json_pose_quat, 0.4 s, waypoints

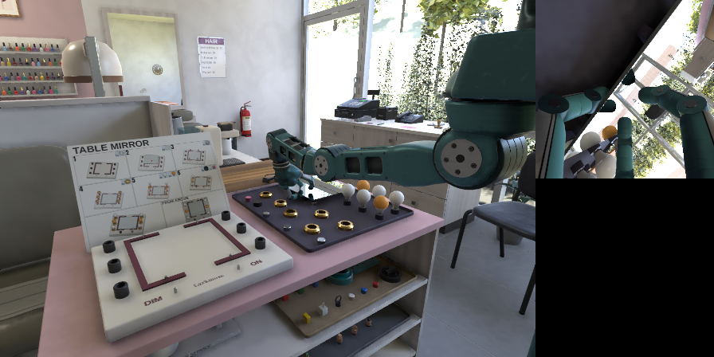R 695 -141 37, 12 -75 -65, 10 -64 76, 38, tips 0 -28 152, 23 13 152, -23 13 152. Base. Camera -143 560 427, 80 -52 -30, -55 -84 -2
{"arm": {"position": [0.695, -0.141, 0.037], "rotation": [0.419, 0.905, 0.071, 0.031], "gripper": 0.038, "thumb": [0.000, -0.028, 0.152], "index": [0.023, 0.013, 0.152], "middle": [-0.023, 0.013, 0.152]}, "base": [0.000, 0.000, 0.000]}

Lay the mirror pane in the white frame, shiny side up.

{"arm": {"position": [0.695, -0.143, 0.037], "rotation": [0.419, 0.905, 0.071, 0.032], "thumb": [0.000, -0.027, 0.152], "index": [0.023, 0.014, 0.152], "middle": [-0.023, 0.014, 0.152]}}
